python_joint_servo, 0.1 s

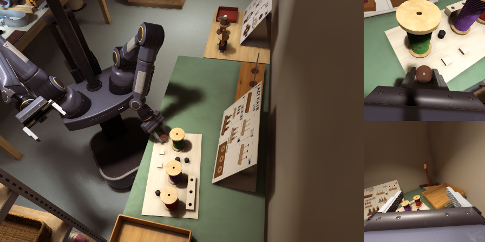R joints 2 -22 -6 135 115 25 42, 432 -220 399, 94 32 -7, 32 -94 -9, 110. L joints -4 44 9 127 58 -47 138, 468 164 30, 58 19 -79, 30 -95 0, 42. Torso joints 494. Camera 1125 -69 1089, -52 28 -81, 54 84 -6
right.servo_j([0.029, -0.379, -0.098, 2.353, 2.009, 0.438, 0.731])
right.gripper.move(0.110)
left.servo_j([-0.078, 0.768, 0.158, 2.219, 1.016, -0.818, 2.415])
left.gripper.move(0.042)
torso.move(0.494)

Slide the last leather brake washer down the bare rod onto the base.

right.servo_j([0.029, -0.381, -0.098, 2.354, 2.009, 0.437, 0.731])
left.servo_j([-0.082, 0.718, 0.157, 2.230, 1.056, -0.795, 2.373])
left.gripper.move(0.033)
